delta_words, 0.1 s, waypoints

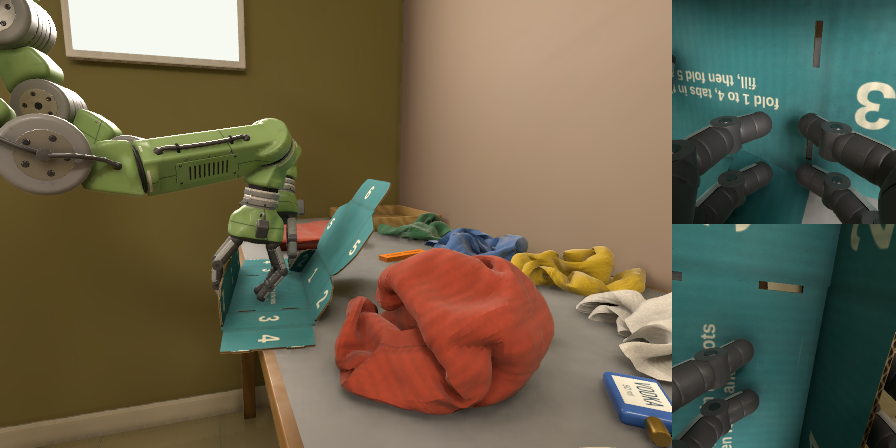R -158 221 658, -19 98 -6, -93 -20 -30, 48, tips 19 -26 143, 18 38 147, -18 34 146, -18 -25 144. L -111 208 808, 6 93 -37, -15 37 92, 16, tips 18 16 146, 18 -16 146, -18 -15 147, -18 16 146. Base. Camera 241, 0 16 99, 100 0 0

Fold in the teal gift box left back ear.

R left 1 down 9 near 1 tipleft 1 open 6t500489503i500495499m500500500r500490502 L right 8 near 7 tipaway 0 close 1t500500500m500498500r500500500 B500500500
